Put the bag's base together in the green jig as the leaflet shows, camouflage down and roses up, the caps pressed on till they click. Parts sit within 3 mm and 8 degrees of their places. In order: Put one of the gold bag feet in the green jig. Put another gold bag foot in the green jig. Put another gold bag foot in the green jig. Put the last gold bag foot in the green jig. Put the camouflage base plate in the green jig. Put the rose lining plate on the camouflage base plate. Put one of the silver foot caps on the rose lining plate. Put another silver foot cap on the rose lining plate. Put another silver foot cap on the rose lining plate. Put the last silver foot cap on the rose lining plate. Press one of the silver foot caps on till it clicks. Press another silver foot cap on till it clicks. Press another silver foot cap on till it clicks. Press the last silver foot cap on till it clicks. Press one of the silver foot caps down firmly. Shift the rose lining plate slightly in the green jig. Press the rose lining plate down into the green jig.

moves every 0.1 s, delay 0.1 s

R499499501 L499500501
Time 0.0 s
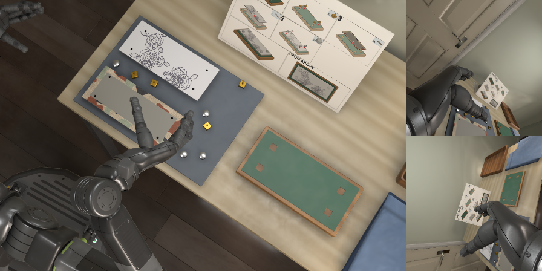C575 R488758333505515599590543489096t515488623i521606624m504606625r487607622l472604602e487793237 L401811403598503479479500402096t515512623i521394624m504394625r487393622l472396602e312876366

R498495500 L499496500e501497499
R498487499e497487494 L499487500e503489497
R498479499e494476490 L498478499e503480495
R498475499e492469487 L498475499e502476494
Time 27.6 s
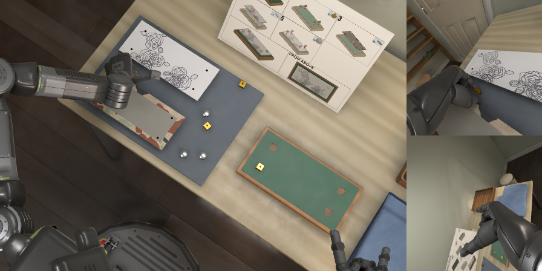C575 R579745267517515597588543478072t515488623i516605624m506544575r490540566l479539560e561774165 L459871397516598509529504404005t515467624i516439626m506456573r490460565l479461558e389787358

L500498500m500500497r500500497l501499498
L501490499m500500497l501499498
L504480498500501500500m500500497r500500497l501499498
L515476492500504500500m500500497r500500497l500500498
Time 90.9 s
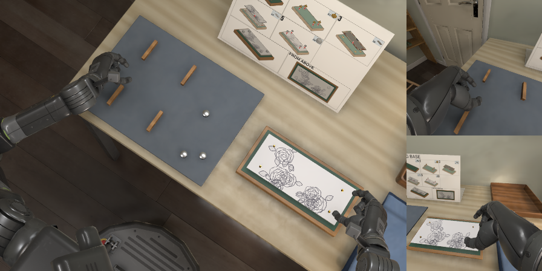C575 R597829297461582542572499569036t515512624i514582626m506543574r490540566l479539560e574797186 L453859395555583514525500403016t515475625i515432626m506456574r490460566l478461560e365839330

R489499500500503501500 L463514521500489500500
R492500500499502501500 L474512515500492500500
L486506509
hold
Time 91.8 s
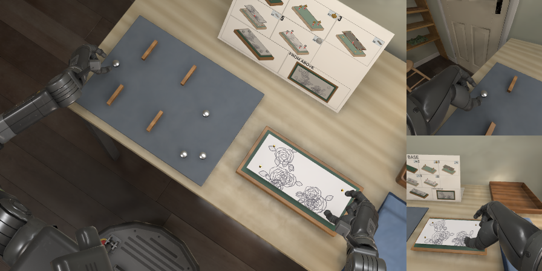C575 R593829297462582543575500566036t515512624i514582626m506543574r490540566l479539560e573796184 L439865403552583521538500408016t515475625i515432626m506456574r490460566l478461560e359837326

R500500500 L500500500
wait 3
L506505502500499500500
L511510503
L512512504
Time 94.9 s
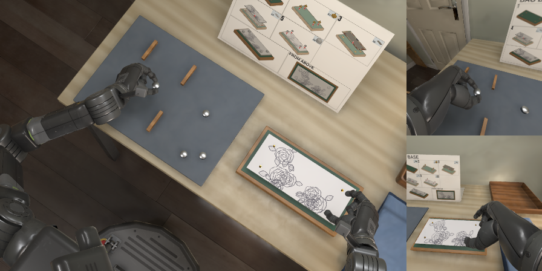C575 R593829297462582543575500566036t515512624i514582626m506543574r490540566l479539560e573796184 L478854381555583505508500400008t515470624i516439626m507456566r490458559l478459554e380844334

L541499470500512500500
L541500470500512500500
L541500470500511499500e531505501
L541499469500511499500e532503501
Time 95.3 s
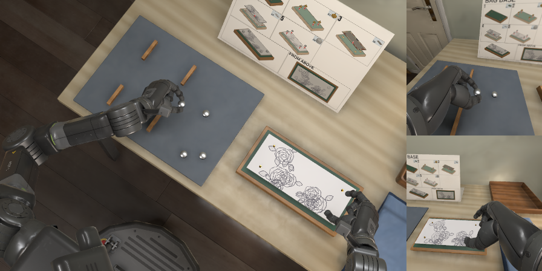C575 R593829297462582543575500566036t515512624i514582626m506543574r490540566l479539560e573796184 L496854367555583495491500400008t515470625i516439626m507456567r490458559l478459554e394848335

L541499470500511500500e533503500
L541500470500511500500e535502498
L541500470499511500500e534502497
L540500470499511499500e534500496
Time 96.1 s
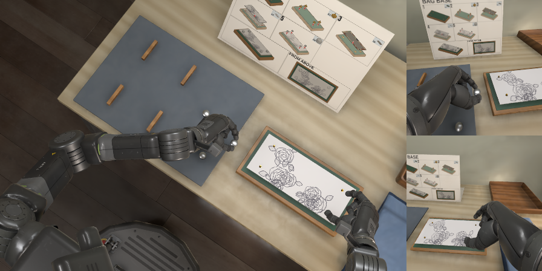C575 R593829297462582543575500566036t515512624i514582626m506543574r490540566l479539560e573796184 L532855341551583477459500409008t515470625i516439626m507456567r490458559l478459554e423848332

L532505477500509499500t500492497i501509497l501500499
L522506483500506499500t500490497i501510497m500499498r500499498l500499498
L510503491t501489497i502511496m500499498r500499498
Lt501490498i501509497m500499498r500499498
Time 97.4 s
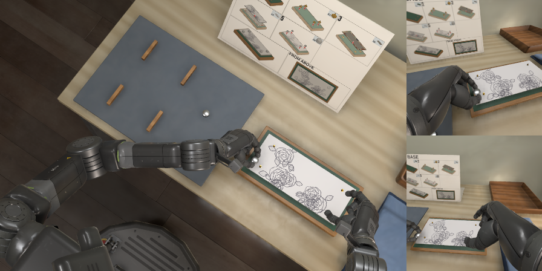C575 R593829297462582543575500566036t515512624i514582626m506543574r490540566l479539560e573796184 L544858331548583471449500414008t515470624i516439626m507456566r490458559l479459554e434848329

L505500496500501500500
L511501492
L511502492
L506502495
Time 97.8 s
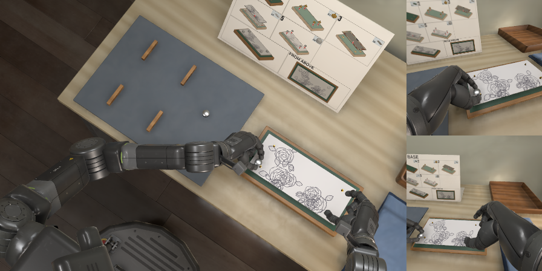C575 R593829297462582543575500566036t515512624i514582626m506543574r490540566l479539560e573796184 L548858329548583471448500415008t515470624i516439626m507456566r490458559l479459554e436847328

L502503498
L499503499
L499502500
L499502500
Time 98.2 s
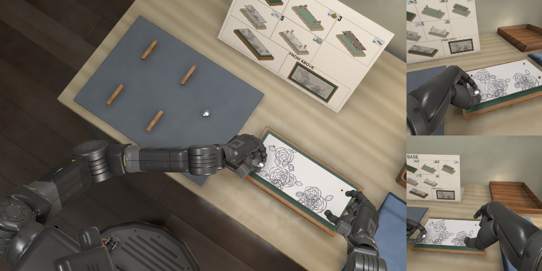C575 R593829297462582543575500566036t515512624i514582626m506543574r490540566l479539560e573796184 L549860329548583471448500415008t515470624i516439626m507456566r490458559l479459554e438848326

L499502500
L498502500
hold
hold
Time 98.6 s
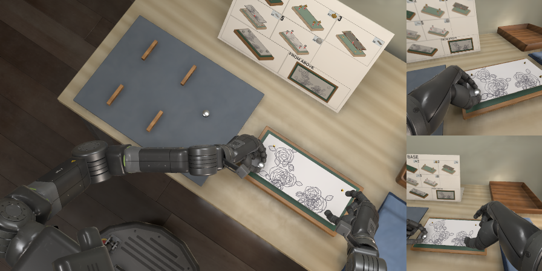C575 R593829297462582543575500566036t515512624i514582626m506543574r490540566l479539560e573796184 L549861329548583471448500415008t515470624i516439626m507456566r490458559l479459554e437848326

Lt501496499i500504499m500500501
Lt500499500i500501500m500500501
Lt500501500i500499500m500500499
Lt500501500i500499500m500500499
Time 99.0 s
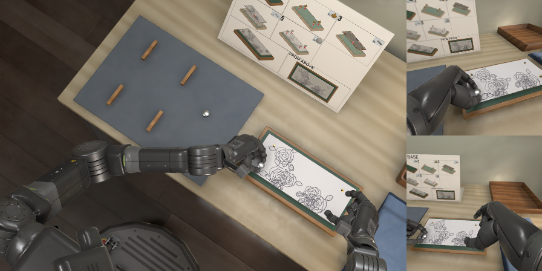C575 R593829297462582543575500566036t515512624i514582626m506543574r490540566l479539560e573796184 L549861329548583471448500415009t515471625i516439626m507456567r490458559l479459554e437848326

Lt500502500i500498500
Lt500503500i500497500
Lt500505500i500493500m500500502r500500501l500500501
Lm500501503r500502503l500501502
Lt500501500i499496499m500502504r500502503l500501504
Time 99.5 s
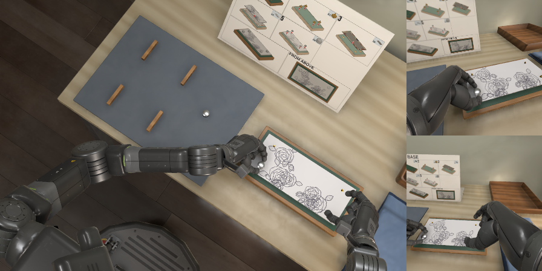C575 R593829297462582543575500566036t515512624i514582626m506543574r490540566l479539560e573796184 L549861329548583471448500414016t515475625i516434626m507456567r490458560l478460554e437848326

Lm499500506r500502503l500501504
Lr500500502l501501503
Lr500500502l500500502
R497499500t500502500i501498499 L499497499m500499502r500500502l501500501
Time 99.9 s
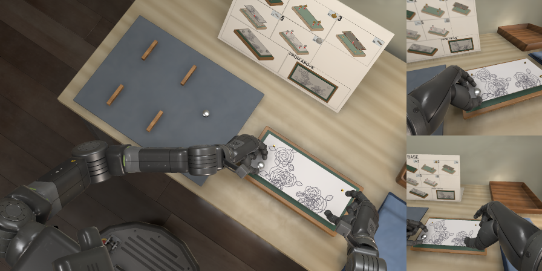C575 R593829297462582543575500566036t515512624i514582626m506543574r490540566l479539560e573796184 L549861329548583471448500414017t515476625i515431625m506457573r490460563l479461558e437848326

R492502503t500508500i501493499 L499488500r500500502e503494505
R485505506t500512500i500488500 L497477501m500500501e505490508
R476508510t500511500i500489500 L491470505500499500500r500499501e502490510
R471510512500499499500t500503500i500496500m500500499 L483468510e497491512
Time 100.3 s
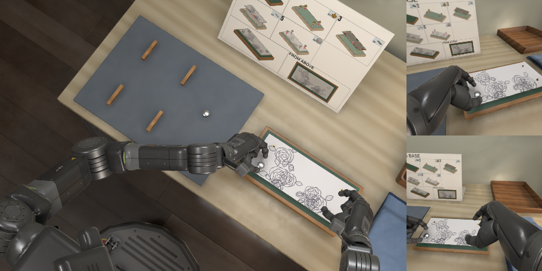C575 R589831299462582543575500566024t515520624i515574625m506543574r490540566l479539560e574796184 L548855329548583471448500414017t515475625i515431625m506457574r490460565l479461559e438846328

R467511514t500499500i500498500m500501500 L475463516500498500500e491490516
R466511515t500499500m500501500 L469460519500498500500e486487520
R466511514t500505499i500494499m500500499l500501499 L465459521500498500500e482482525
R466511514t500502500i500498500m500500501l500501500 L463462523500497500500e479483524
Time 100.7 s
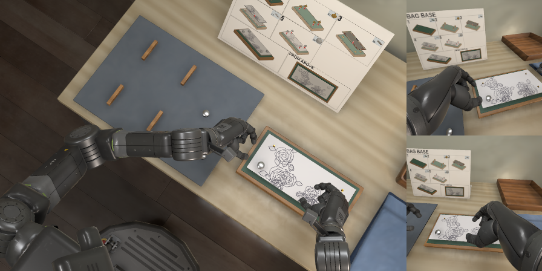C575 R576836305462582542574500567021t515522624i515570625m506544574r490540566l479539560e575799188 L538840336549583472451500413017t515475625i515431625m506457574r490460566l479461559e434842334

R466510514500499500500t500503500i500497500m500499500 L460468525499497500500e476487519
R466509514t501507499i501493499m500500499r500500498l500500499 L458474526499497500500e471491516
R466508514t500501500i500501500m499500500r499500500l500499500 L455482528500498500500
R465508515m500500501r500500501e503511522 L453489530500498500500
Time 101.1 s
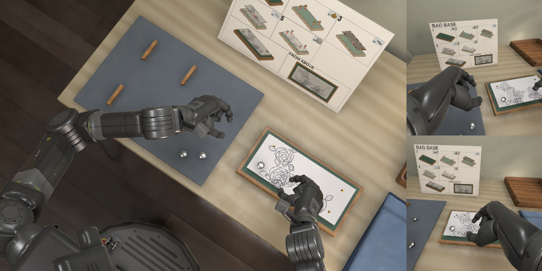C575 R562841311462582542574500568011t516528624i516564625m506543573r490541565l479539559e576803195 L521827347551582474455500411017t515475625i515431625m506457574r490460566l479461559e423836343

R465508515 L451494530500498500500
R466507515500499499500 L452497530500497500500
R467509514 L452499530500497500500
R467510514 L452499530500498500500
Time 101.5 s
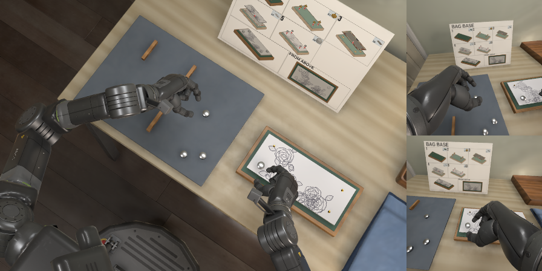C575 R548845317462583541573500568015t515526624i515569625m507543575r490540566l478539559e577809205 L501826360552582476459500409017t515475625i515431625m506457574r490460566l479461559e405835346

R467511514500499500500 L452499530500498500500
R467512513 L452499530500497500500
R468515513e493517528 L452500530500497500500
R469517513 L452500530500498500500
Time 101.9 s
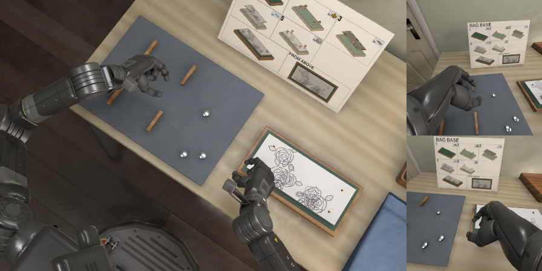C575 R534850323461583541572500569016t515525624i515569625m507543575r490540566l478539559e575817216 L481826373553582478462500408017t515475625i515431625m506457574r490460566l479461559e386834344

R471518512 L453501529500498500500
R472519512500499500500 L453502529500497500500
R474520511 L454503529500497500500
R476520509 L455503529500497500500
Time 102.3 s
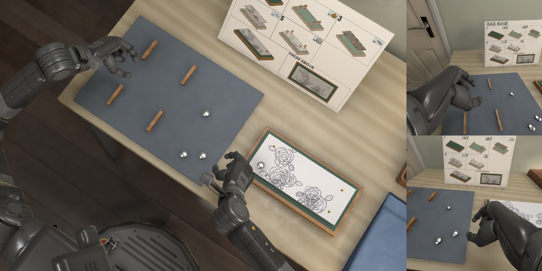C575 R522859329461583540572500570016t515525624i515569625m507543575r490540566l478539559e570825227 L460827386554582480465500406017t515475625i515431625m506457574r490460566l479461559e369829340

R481516507 L462503524
R487511505 L471502517500499500500
R494505502e498501507 L485501508
Re501497503 L496500502
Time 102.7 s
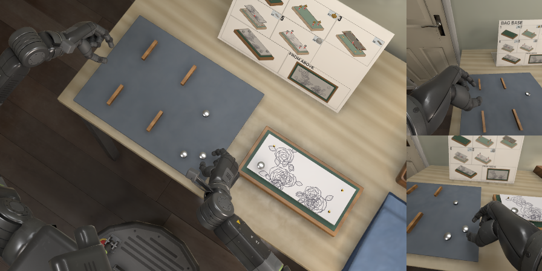C575 R514865332461583540572500570016t515525624i515569625m507543575r490540566l478539559e565832233 L445829396554582481468500405017t515475625i515431625m506457574r490460566l479461559e359826335

R502499499500500500500
hold
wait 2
L501499498
R501498498 L502499498
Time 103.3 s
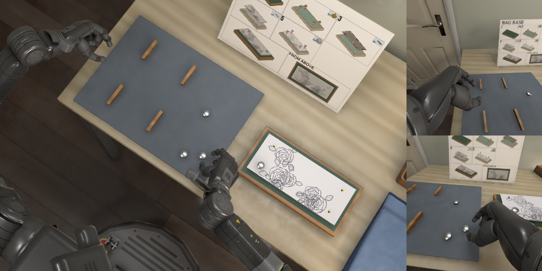C575 R514865332461583540572500570016t515525624i515569625m507543575r490540566l478539559e565831234 L445829396554582481468500405017t515475625i515431625m506457574r490460566l479461559e359826335

hold
hold
hold
R496504503
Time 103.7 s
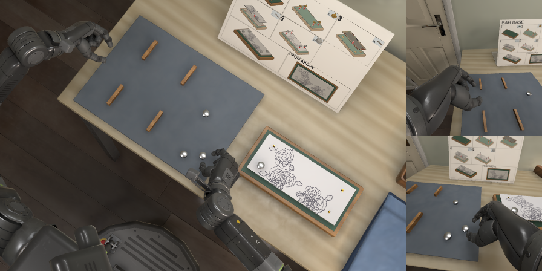C575 R515865332461583540572500570016t515525624i515569625m507543575r490540566l478539559e566831234 L446829396554582481468500405017t515475625i515431625m506457574r490460566l479461559e359826335

R493509507
R492512508
R494511507t500502500i500498500
R496509504t500505500i500496500
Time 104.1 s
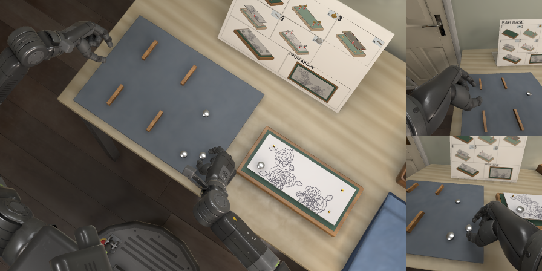C575 R512868334461583540572500570016t515525624i515569625m507543575r490540566l478539559e563834236 L445829396554582481468500405017t515475625i515431625m506457574r490460566l479461559e359826335

R498507501500500500500i500496500
Rt500504500i500495500
R500501499t499503500i500495500
Rt499503500i500495500
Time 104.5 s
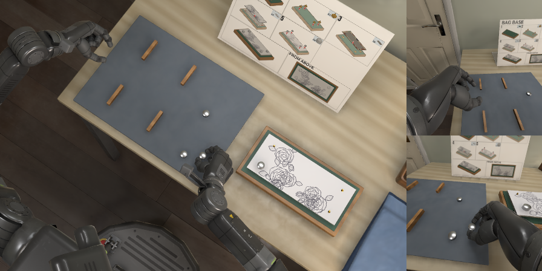C575 R511871336461583540571500570009t516530624i515565625m507543575r490540566l478539559e562836237 L446829396554582481468500405017t515475625i515431625m506457574r490460566l479461559e359826335

Rt499504500i500495500
Rt499503499i500497499
Rt500507498i501493498m500500498r500500498l501501499
Rt500511496i502489496m500500497r500500497l501501497
hold
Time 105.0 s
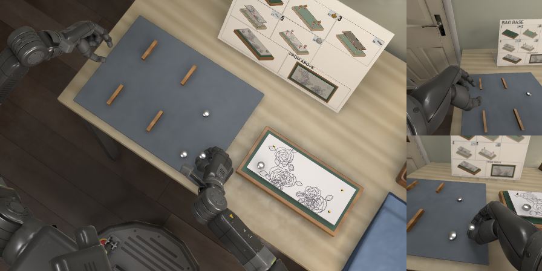C575 R511871336461583540571500570007t516531624i515562626m507543574r490541565l479539559e562836237 L445829396554582481468500405017t515475625i515431625m506457574r490460566l479461559e359826335

R501499499t500512497i502488497m500500497r500500497l501500497
R502490499m500500497r500500497l500500498
R505480497t500510497i501491497m500500497l500500498
R516473493500504500500t500506499i500494498m500500497r500500497l500500498
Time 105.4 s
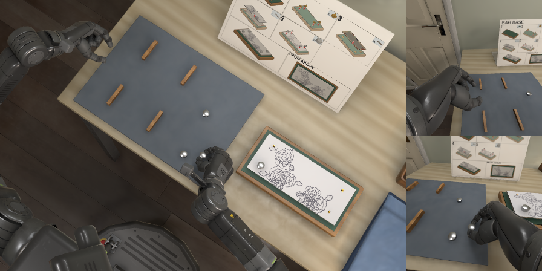C575 R511869336461583540571500570006t515531624i516561626m507544570r491540562l479539555e562835238 L446829396554582481468500405017t515475625i515431625m506457574r490460566l479461559e359826335

R529473489500508500500t500505499i500495498m500500497l500501498e514484489
R539475486500511500500r499501498e516482483
R546476483500513500500t501506499e516482477
R549482482500513500500e514484473
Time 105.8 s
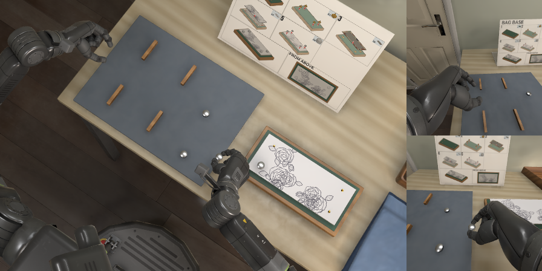C575 R525858331466583544580500560007t515531624i515561625m507544567r490541559l479540553e567829233 L446829396554582481468500405017t515475625i515431625m506457574r490460566l479461559e359826335

R550487482500512500500l500500501e512484471
R551493482500511500500e510486469
R552496481500511500500e508486468
R551499481500511499500e506487471
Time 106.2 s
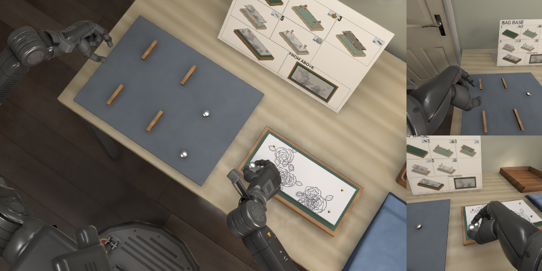C575 R546854324475583550589500545007t516531625i515562625m507544567r490541559l478540554e573822221 L446829396554582481468500405017t515475625i515431625m506457574r490460566l479461559e359826335

R552499482500512499500e505487473
R552500482500512500500e503488475
R551500482501511500500e502488476
R552501481500511500500
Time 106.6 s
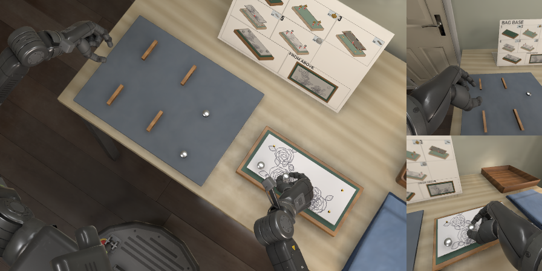C575 R569854317484583554596500530007t516531625i515562625m507544567r490541559l478540554e575817209 L446829396554582481468500405017t515475625i515431625m506457574r490460566l479461559e359826335

R551502482500512500500
R551503482500513499500
R549506483500513499500
R540507486500510500500
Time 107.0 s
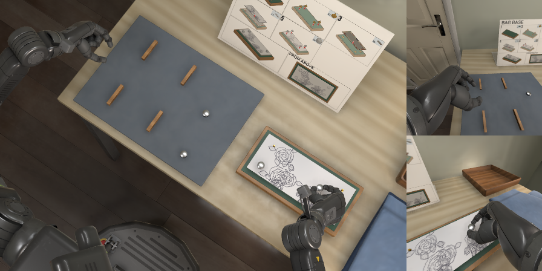C575 R591855309494583555599499513007t516531625i515562625m507544567r490541559l478540554e575813201 L446829396554582481468500405017t515475625i515431625m506457574r490460566l479461559e359826335

R528507490500507500500
R514504494
hold
hold
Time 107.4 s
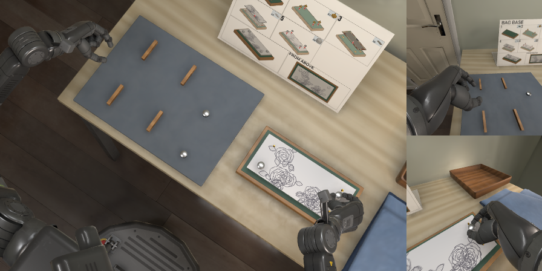C575 R601858306498583556600499504007t516531625i515562625m507544567r490541559l478540554e575813199 L446829396554582481468500405017t515475625i515431625m506457574r490460566l479461559e359826335

R499499500500501500500
hold
R500499500
hold
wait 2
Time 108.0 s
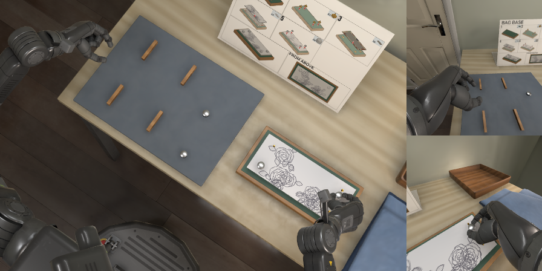C575 R601858306499583556600499503007t516531625i515562625m507544567r490541559l478540554e575813199 L446829396554582481468500405017t515475625i515431625m506457574r490460566l479461559e359826335

R499499500
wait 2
R500499500
hold
R503500503
R509501509501499500500e502499508
R512502512
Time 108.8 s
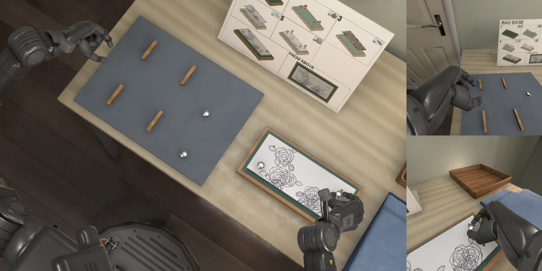C575 R602858307498583556600500504007t516531625i515562625m507544567r490541559l478540554e575813200 L446829396554582481468500405017t515475625i515431625m506457574r490460566l479461559e359826335

R510503509
R505504504
R501503501
R500502499
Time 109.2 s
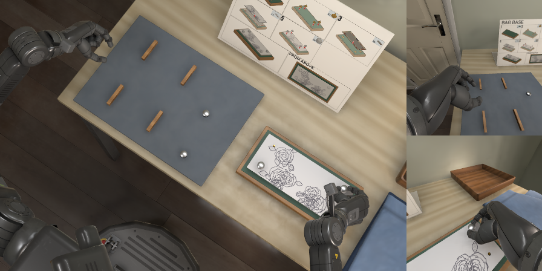C575 R606860311498582557600500504007t516531625i515562625m507544567r490541559l478540554e575814204 L446829396554582481468500405017t515475625i515431625m506457574r490460566l479461559e359826335

R500502499
R500502499
R500502499t502506498i501496499
R500502499
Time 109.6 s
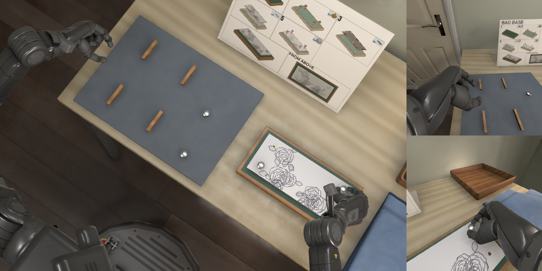C575 R606861310498582557600499504007t516531625i515562625m507544567r490541559l478540554e575815204 L446829396554582481468500405017t515475625i515431625m506457574r490460566l479461559e359826335

hold
hold
R500499500
hold
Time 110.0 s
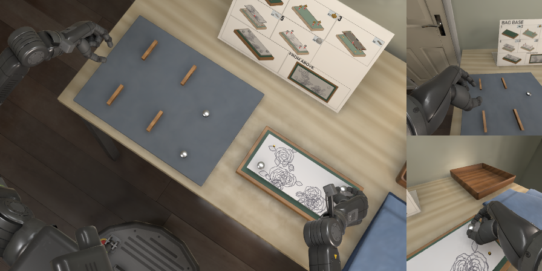C575 R606861310498582557600499504007t517531624i516562625m507544567r490541559l478540554e575815204 L446829396554582481468500405017t515475625i515431625m506457574r490460566l479461559e359826335

Rt500503499i500498499
Rt500499500i500499500
Ri500501500
Rt500499500i500502500
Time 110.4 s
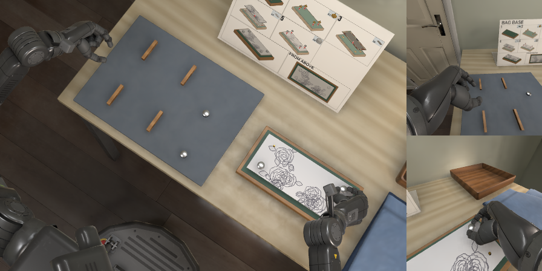C575 R606861310498582557600499504008t517530624i516562626m507544567r490541559l478540554e575815204 L446829396554582481468500405017t515475625i515431625m506457574r490460566l479461559e359826335

Rt500498500i500503500
Rt500497500i500503500
Rt500495500i500505500m500500502r500500502l500500502
Rt499497500m500500505r500499505l500500503
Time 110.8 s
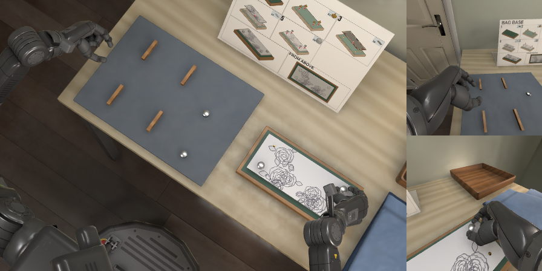C575 R606861311498582557600499504012t516527624i516565626m507544567r490541559l478540554e575815204 L446829396554582481468500405017t515475625i515431625m506457574r490460566l479461559e359826335

Ri499503500
Rm499500505r500499504
R499494498m499500502l500500502
R498484496m500500502r500500502
